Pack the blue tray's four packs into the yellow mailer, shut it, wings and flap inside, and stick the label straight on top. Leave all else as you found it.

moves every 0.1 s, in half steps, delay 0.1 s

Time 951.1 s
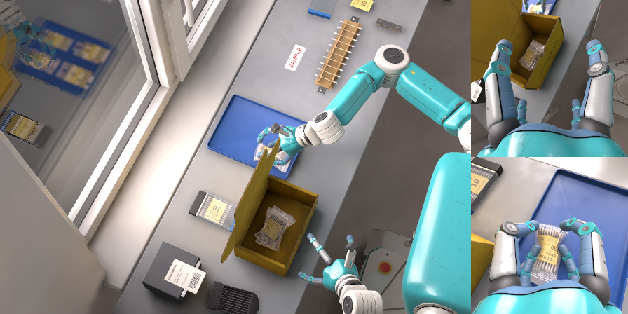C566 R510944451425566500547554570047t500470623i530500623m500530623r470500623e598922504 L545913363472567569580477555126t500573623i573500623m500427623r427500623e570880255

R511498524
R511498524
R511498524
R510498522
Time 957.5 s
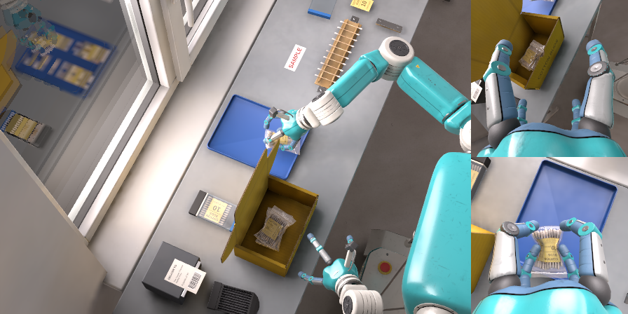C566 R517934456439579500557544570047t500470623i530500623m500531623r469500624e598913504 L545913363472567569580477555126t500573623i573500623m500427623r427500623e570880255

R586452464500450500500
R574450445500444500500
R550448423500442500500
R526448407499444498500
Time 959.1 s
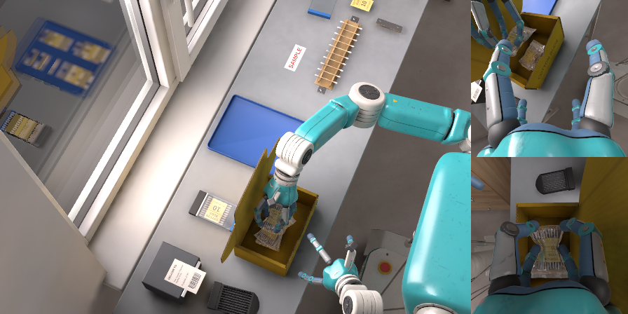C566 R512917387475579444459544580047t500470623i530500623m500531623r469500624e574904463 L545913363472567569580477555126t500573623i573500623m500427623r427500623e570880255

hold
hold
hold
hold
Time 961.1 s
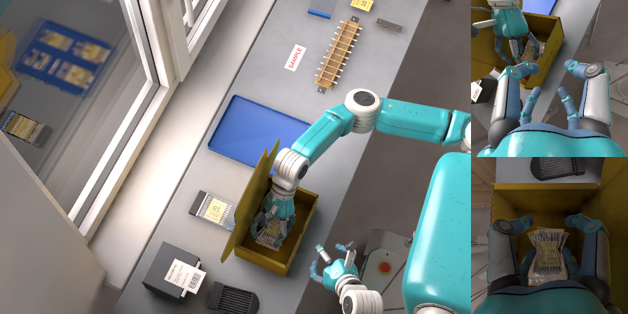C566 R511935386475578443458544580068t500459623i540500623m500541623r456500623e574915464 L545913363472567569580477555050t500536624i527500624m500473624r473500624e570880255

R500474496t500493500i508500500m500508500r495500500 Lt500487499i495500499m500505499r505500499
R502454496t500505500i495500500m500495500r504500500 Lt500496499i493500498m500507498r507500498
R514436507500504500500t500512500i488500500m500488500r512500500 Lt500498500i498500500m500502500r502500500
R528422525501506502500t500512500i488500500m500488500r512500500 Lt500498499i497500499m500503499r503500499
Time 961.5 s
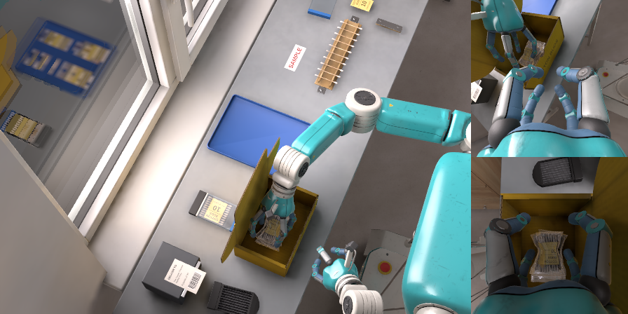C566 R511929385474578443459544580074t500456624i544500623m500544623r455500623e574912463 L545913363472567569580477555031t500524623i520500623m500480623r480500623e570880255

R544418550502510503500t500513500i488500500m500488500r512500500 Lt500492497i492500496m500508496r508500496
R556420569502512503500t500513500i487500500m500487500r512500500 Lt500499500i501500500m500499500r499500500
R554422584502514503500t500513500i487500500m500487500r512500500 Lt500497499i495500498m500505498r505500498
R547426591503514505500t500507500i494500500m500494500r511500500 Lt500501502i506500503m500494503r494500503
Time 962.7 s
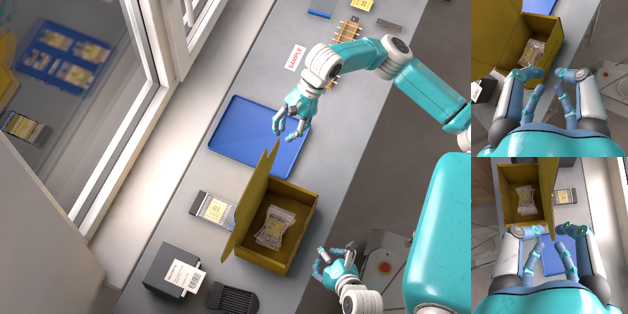C566 R520892439459577452466536587028t500479623i521500623m500521623r479500623e592895494 L545913363472567569580477555027t500521623i520500623m500480623r480500623e570880255

R486514511
R497504502501498502500
hold
R502496499
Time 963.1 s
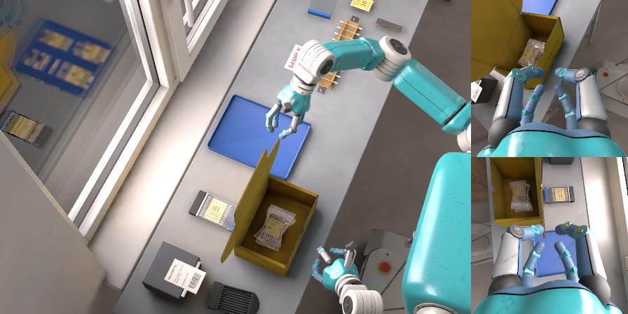C566 R517895442459577451463535586028t500479623i521500623m500521623r479500623e591897494 L545913363472567569580477555028t500521623i520500623m500480623r480500623e570880255

hold
hold
L502496499
R503496498 L503494498
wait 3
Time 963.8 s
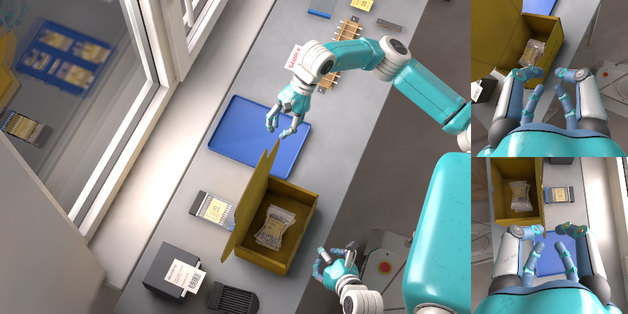C566 R517895442459577451463535586028t500479623i521500623m500521623r479500623e591897494 L546912363472567569580477555028t500521623i520500623m500480623r480500623e570880255

hold
L500496500501500502500
L495492503502502506500
L489484505505506511500
L483476504506508517500
L476468503508510523500
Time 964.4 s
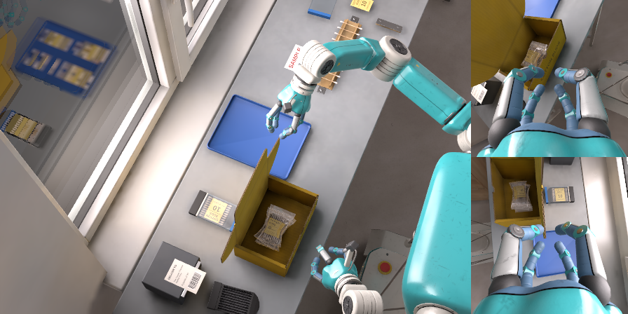C566 R517895442459577451463535586028t500479623i521500623m500521623r479500623e591897494 L544911364471564571582480553028t500521623i520500623m500480623r480500623e570880254

L471460507509512530500
L466452506512514537500
L462444503514514544500
L458436501512514549500
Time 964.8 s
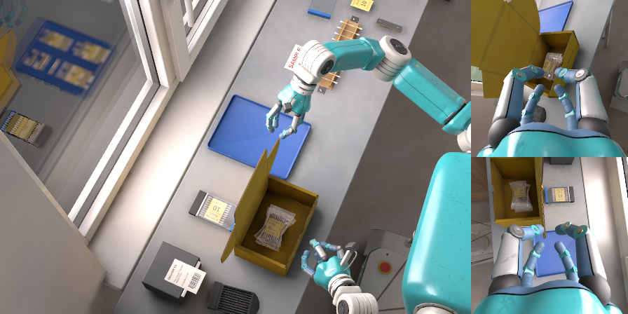C566 R517895442459577451463535586028t500479623i521500623m500521623r479500623e591897494 L538903365464552578590495544028t500521623i520500623m500480623r480500623e570883253

L457430499512514556500
L456426495512514563500
L456422490509514570500
L459418488506512577500
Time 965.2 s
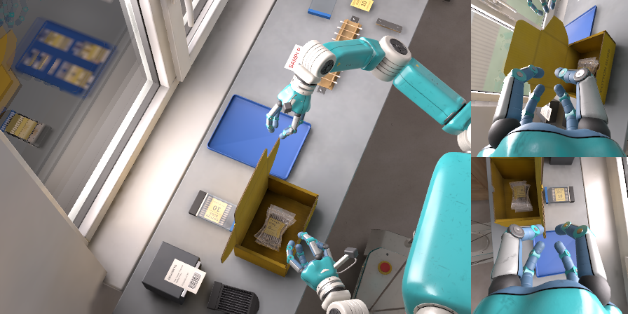C566 R517895442459577451463535586028t500479623i521500623m500521623r479500623e591897494 L526885365456524587587535535028t500521623i520500623m500480623r480500623e570888251

L463416483506508584500
L467418478504506588500e487528491
L472420475502504592500e482532495
L473412472499500610500e476536496
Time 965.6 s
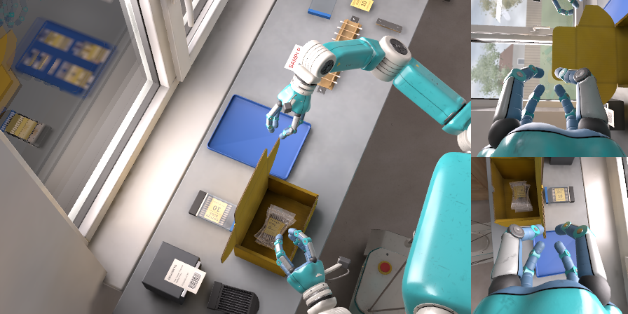C566 R517895442459577451463535586028t500479623i521500623m500521623r479500623e591897494 L519869362456495590557575532028t500521623i521500623m500480623r480500623e568892249

L477420472497494618500
L487438475496490609500
R502498499 L494454480493488604500e475526506
L496460483491484608500e478514510
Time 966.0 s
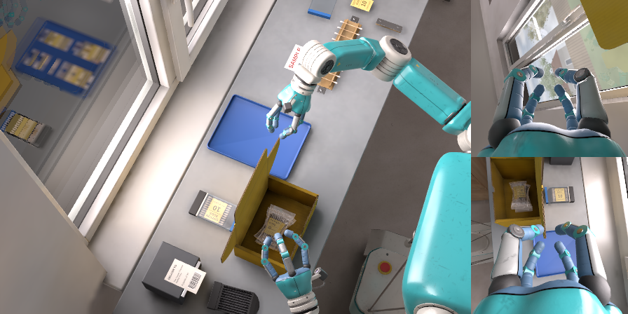C566 R517895442459577451463535586028t500479623i521500623m500521623r479500623e591897494 L515853356470464588480593531028t500521623i521500623m500479623r480500623e563899250

L500468488490480611500e473514513
L503478493491476612500e469516515
L503490501489474612500e470512517
L504500507487474613500e473506517
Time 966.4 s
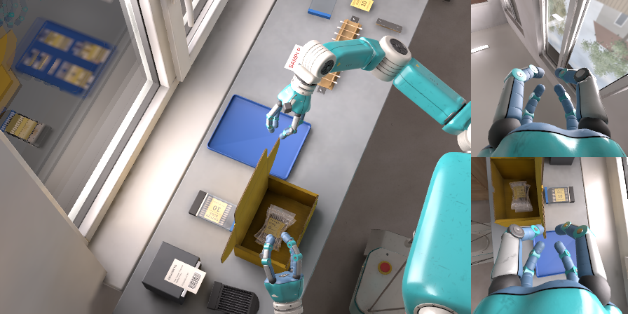C566 R517895442459577451463535586028t500479623i521500623m500521623r479500623e591897494 L515848354488454588420557519028t500521623i521500623m500479623r480500623e558901252

L503510512487476613500e474500519
L502522518486480611500e474494522
R502496499 L501532521484484608500e475490523
L498540523484486608500e476492522
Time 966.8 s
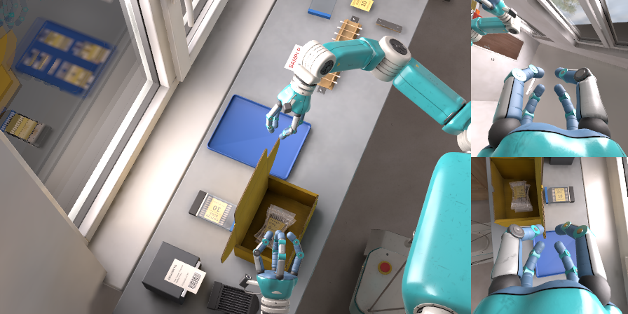C566 R517895442459577451463535586028t500479623i521500623m500521623r479500623e591897494 L515851357509462592403477500028t500521623i521500623m500479623r480500623e552901257

L495546522483490603500e477488524
L492552522480496603500e477484527
L489556516478500599500e480478527
L484556512480506594500e485478524
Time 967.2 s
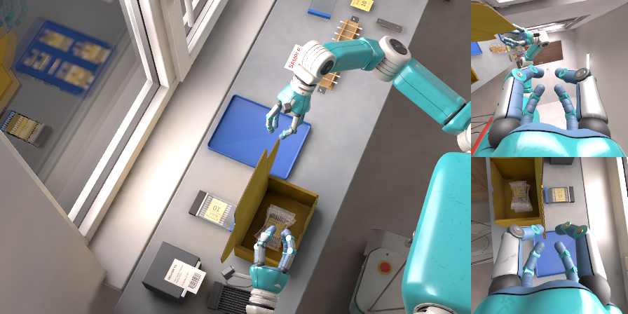C566 R517895442459577451463535586028t500479623i521500623m500521623r479500623e591897494 L515862362523488597449414502028t500521623i521500623m500479623r480500623e547898262

L481556507478510588500e486478523
L479556501475512583500e486478523
L478552495475516576500e489474524
L475548490474518571500e492474522
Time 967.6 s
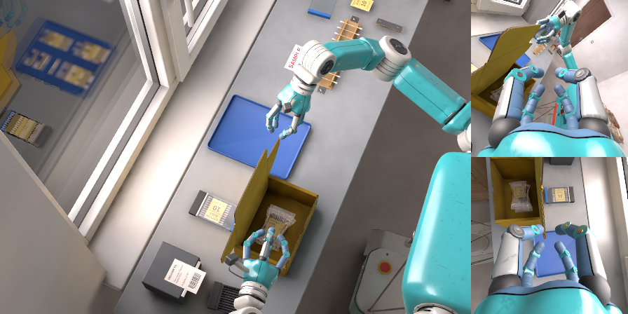C566 R517895442459577451463535586028t500479623i521500623m500521623r479500623e591897494 L510876364526522594514403519028t500521623i521500623m500479623r480500623e544893267

L474540486474518564500e496472519
L475534480475520557500e494474520
L476530477475520549500e496480517
L478524476475518542500e498480516
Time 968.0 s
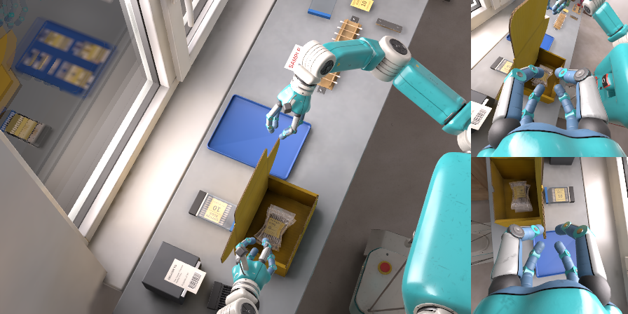C566 R517895442459577451463535586028t500479623i521500623m500521623r479500623e591897494 L503888360520554582564430531028t500521623i521500623m500479623r480500623e543886273

L479518475476516537500e500482512
L482512476479516530500e500484512
L486510478483514525500e501486509
L488506481486512519500e503490505
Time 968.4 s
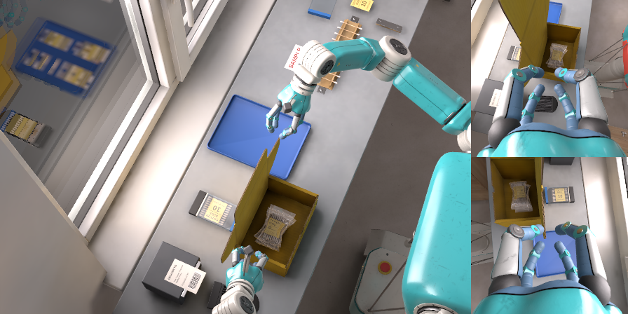C566 R517895442459577451463535586028t500479623i521500623m500521623r479500623e591897494 L499892355514570570582452531028t500521623i521500623m500479623r480500623e542883275

L492502484488508515500e500492504
L495500489492506510500e500492504
L497500495494504506500
hold
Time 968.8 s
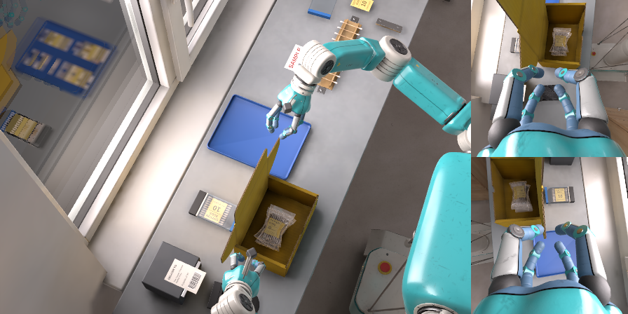C566 R517895442459577451463535586028t500479623i521500623m500521623r479500623e591897494 L496894352510577563589465529028t500521623i521500623m500479623r480500623e543881276

hold
hold
R505490504 L481492503
R509486506 L459488510
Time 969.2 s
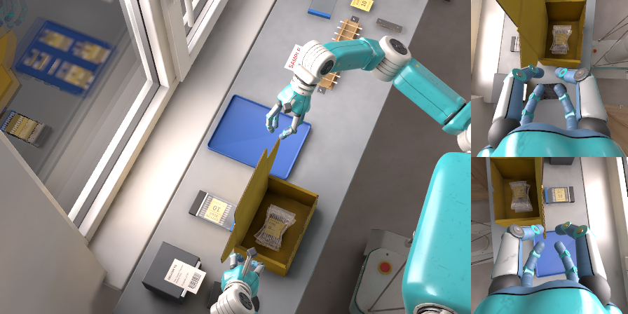C566 R517895442459577451463535586028t500479623i521500623m500521623r479500623e591897494 L496894351509578562589466529028t500521623i521500623m500479623r480500623e542881278

R507490503500502500500 L440488517500498500500
R503496498 L431490523
R498502494 L451504527
R496508493 L475516528
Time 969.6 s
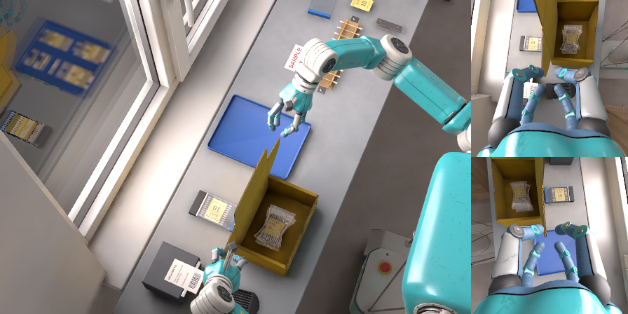C566 R518894442459577452464535586028t500479623i521500623m500521623r479500623e592897494 L484892355509578562589465530028t500521623i521500623m500479623r480500623e536880289

L491510515
R501500497
hold
hold
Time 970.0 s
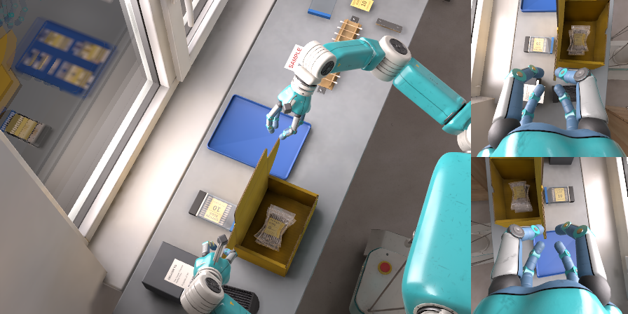C566 R517895441459577452464535586028t500479623i521500623m500521623r479500623e591897494 L481895359509578562589466530028t500521623i521500623m500479623r480500623e534881293

R498510489 L505510511
R494522480499502498500 L509524521
R491532475 L511532524500502500500
R491532475t500504500i497500500m500496500r505500500 L512532526t500495500i496500500m500504500r504500500
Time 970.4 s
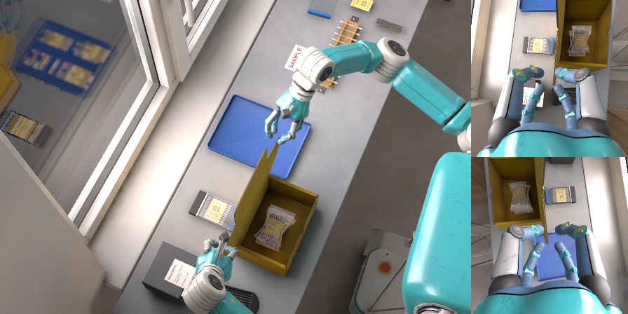C566 R516900438459577452465536587028t500479623i521500623m500521623r479500623e590900493 L482900362510578562589466529028t500521623i521500623m500479623r480500623e534883292

R492528477i496500500m500495500 L512528523i495500500m500505500r505500500
R494522480t500504500m500495500r506500500 L511522517t500495500
R497512488t500504500i496500500m500495500r506500500 L506512510t500494500i495500500m500505500r505500500
Rt500504500i496500500m500495500r506500500 Lt500495500i495500500m500505500r505500500
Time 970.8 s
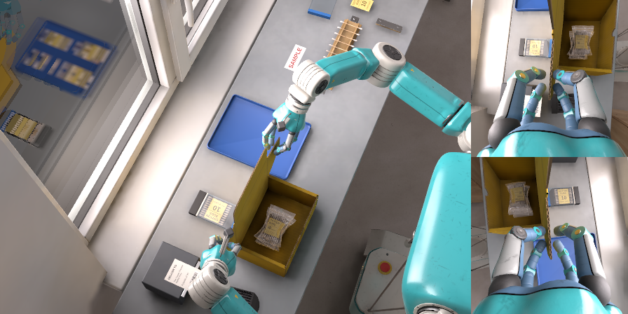C566 R514905434459577452465536587019t500483623i517500623m500516623r485500624e588903492 L483905366510578562589466529017t500515623i516500623m500484623r484500623e533885291

R502498499t500504501i496500501m500495500r506500500 L503498501t500494500i495500500m500505500r505500500
R502498499t500504500i496500500m500494499r506500499 L503498501t500494500i495500500m500505500r505500500
Rt500505500i495500500m500494500r506500499 Lt500494500i495500500m500505500r505500500e501494502
R503498498500504500500t500506500i494500500m500495500r506500500 L504498500500496500500t500499500i495500500m500505500r505500500
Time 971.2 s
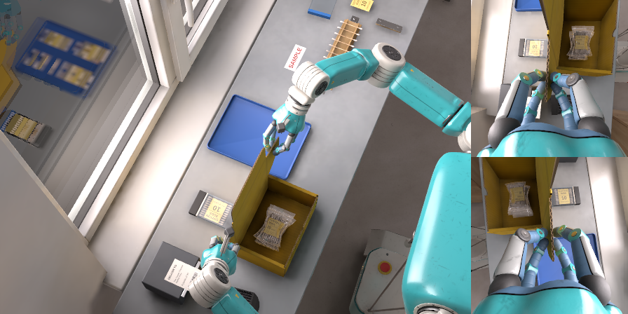C566 R514906434459577452465535587010t500488623i514500623m500511623r490500624e588903492 L484905367510578562589466529008t500510624i512500624m500488624r489500623e533885291

R513496491497526495500t500505500i495500500m500500499r501500500 L516498495498474494500t500500499i499500500m500501500r506500500
R525494484492546488500t500502500i494500500m500501499r500500499 L528496492496454486500t500497499i497500499m500503499r502500499
R528496480491552487500t500503498i495500497m500492496r507500496 L533496493496448483500t500492497i493500496m500508496r506500496
R522496479491550489500t500505496i493500495m500487494r510500495 L532496498499448484500t500492497i492500496m500510495r506500496
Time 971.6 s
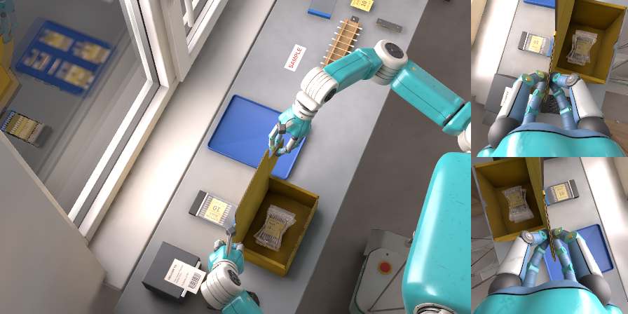C566 R517905432453578459487540591008t500491624i510500624m500513624r491500624e590901493 L487905366501579562578461549007t500509624i510500624m500488625r492500624e536883286

R516496478487550491500t500504497i494500496m500487495r509500496 L530498502502450484500r507500496
R515496476487548494500m500489496 L530498507503452486500r506500497
R513498472487548494500i495501497r507500497 L530498509503452486500e525480479
R509498470487548494500 L529498512506452487500
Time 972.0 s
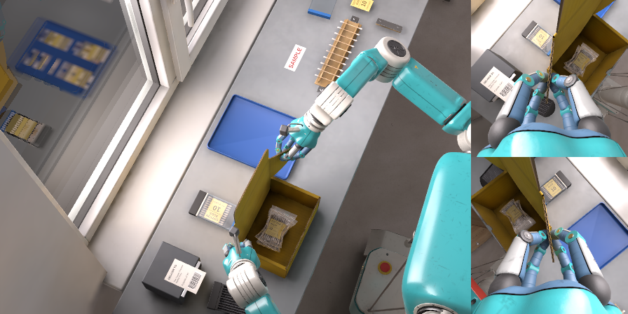C566 R521905428445578471522548585006t500491623i509500623m500511624r493500623e591898493 L493905366486579560550453573005t500508624i509500623m500489624r493500623e542880278

R507496470486546497500 L527498516509452487500
R504498469486548500500 L524500518509452487500
R501498468485548503500 L525500520510452489500
R499498469485546503500 L523500521511454491500
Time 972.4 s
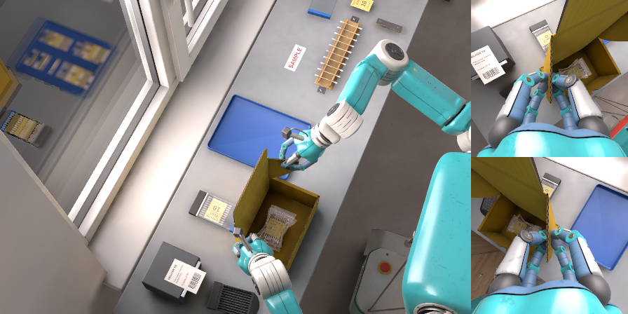C566 R522905422438577483551555567005t500491623i510500623m500510624r493500624e588894489 L498905369472577557517445582005t500508624i509500623m500490624r492500623e546877275

R504502469488540503500i495501497r509501495 L524504518510458494500
R509506470490536506500i495501498r509501495 L526508514511462495500
R515512471491528508500 L530514509512470497500
R519518474491520508500 L528520503511480498500e511496491
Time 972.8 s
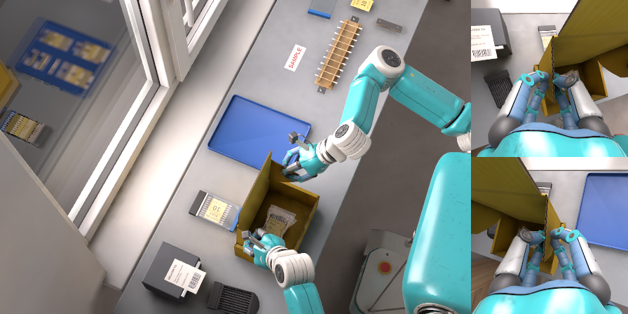C566 R523906417432574496565562544006t500491623i510500623m500510624r492500624e585892483 L503906371458574553490438578005t500508624i510500623m500490624r491500624e548874275

R524524478493512507500 L531526497510490501500e514502481
R527530483495502508500 L531532492508496502500m499509495r508500495
R527536487499496506500i494501498m499490495r511501494 L526538488504502502500
R525540491502492503500i494501498m499490495r511501494 L523540488499508503500
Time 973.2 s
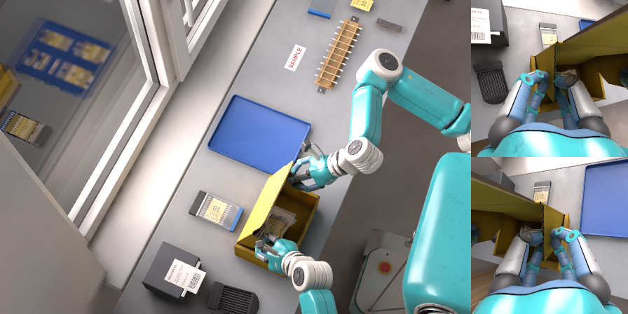C566 R528911413427569499563568537006t500491623i511500623m500510625r491500624e584893481 L509911370453569555486433573006t500509624i511500624m500489624r491500624e551874271

R523540495508490502500i494501498m499490495r511501494 L517540486496512505500
R519538497512490500500i494501497m499490495r511501494 L513538487493512507500
R512526500508492497500 L509524492494508506500m499508496r509500495
hold
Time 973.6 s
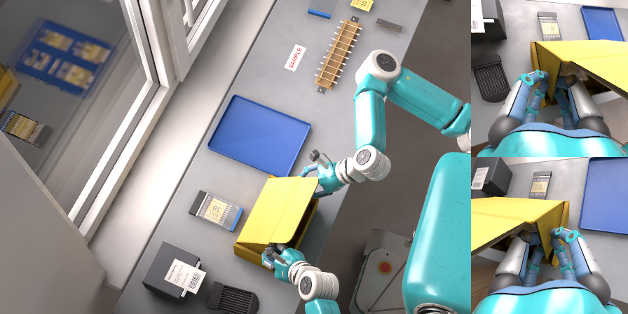C566 R533919412426568499560566546006t500491623i511500623m500510624r491500624e584896482 L513919367453568556495435576005t500508624i511500624m500490624r491500623e552878267

Rt500504498i494501497m499490494r511501493 L500500500
Ri495501497m499490494r511501493
Rt500503499i496501498m499492496r509501495
Rt500501500i499500500m500497499r503500499 Lm499508496
Rt500499500i501500500m500501500r499500500 Lm499508496
Rt500498500i502500500m500502500r498500500 Lm499508496
R500500500500500500500t500497500i504500500m500504500r497500500 Lm499508497
